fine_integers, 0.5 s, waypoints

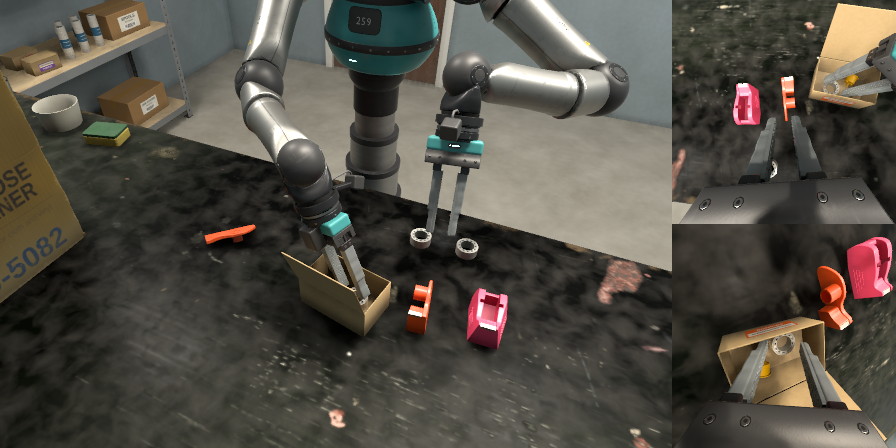R 461 148 42, 7 40 -91, 39 83 40, 46. L 363 259 137, 46 9 -88, 15 -99 -3, 22. Camera 919 347 623, -67 -33 -66, -43 90 -1
46074,14799,4207,-6344,-29949,-6546,4628,36322,25868,13705,-29799,-2123,-7462,2192

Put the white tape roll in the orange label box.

45189,11285,11902,-6359,-29946,-6548,4627,36317,25856,13711,-29792,-2129,-7467,2192
